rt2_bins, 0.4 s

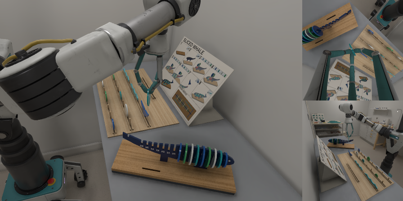R 577 -258 1072, -5 4 -100, -13 99 4, 1, tips 0 -7 197, 7 4 200, -5 0 197. Base. Camera 386 -779 1429, 29 76 -59, 95 -32 5

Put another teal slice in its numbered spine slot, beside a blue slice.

0 144 56 126 128 129 119 251 128 128 128 128 128 128 128 129 129 128 128 128
